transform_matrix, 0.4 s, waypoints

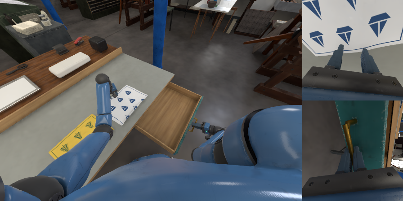R 345 -429 720, 61 62 -50, 35 35 87, 11. L 655 188 890, 20 0 -98, -33 94 -7, 46. Base. Head -11 55. Camera 103 -13 1542, 56 -11 -82, -20 -98 0
right matrix: -0.713 0.353 0.605 0.345 0.701 0.352 0.620 -0.429 0.006 0.867 -0.499 0.720; gripper: 0.011
left matrix: -0.923 -0.328 0.203 0.655 -0.335 0.942 0.000 0.188 -0.191 -0.068 -0.979 0.890; gripper: 0.046
base: 0.000 0.000 0.000
head: -0.197 0.962

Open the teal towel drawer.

right matrix: -0.712 0.353 0.608 0.334 0.703 0.356 0.616 -0.443 0.001 0.866 -0.501 0.724; gripper: 0.000
left matrix: -0.922 -0.328 0.205 0.654 -0.335 0.942 0.000 0.188 -0.193 -0.068 -0.979 0.891
